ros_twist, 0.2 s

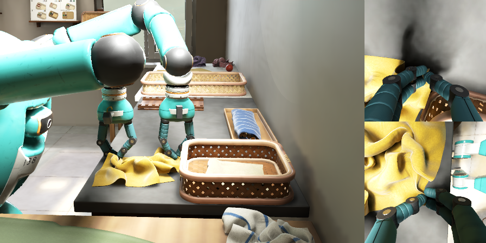R 345 9 15, 1 0 -100, -100 1 -1, 0, tips 0 -6 143, 12 6 145, -12 7 145. L 495 22 18, -2 -1 -100, 98 22 -2, 0, tips 0 6 147, 12 -5 147, -12 -6 148. Base. Camera 554 -991 391, -4 96 -27, 100 4 0

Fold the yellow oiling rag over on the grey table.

right_twist: {linear: {x: -0.001, y: 0.002, z: 0.008}, angular: {x: 0.00, y: 0.00, z: 0.00}}
right_gripper: {position: 0.000}
right_thumb: {thumb_x: 0.000, thumb_y: 0.000, thumb_z: 0.000}
right_index: {index_x: 0.000, index_y: -0.005, index_z: -0.001}
right_middle: {middle_x: 0.000, middle_y: -0.008, middle_z: 0.002}
left_twist: {linear: {x: -0.001, y: -0.001, z: 0.008}, angular: {x: 0.00, y: 0.00, z: 0.00}}
left_gripper: {position: 0.000}
left_thumb: {thumb_x: 0.000, thumb_y: -0.007, thumb_z: -0.002}
left_index: {index_x: 0.000, index_y: 0.007, index_z: 0.001}
left_middle: {middle_x: 0.000, middle_y: 0.005, middle_z: -0.002}
cmd_vel: {linear: {x: 0.000, y: 0.000}, angular: {z: 0.00}}
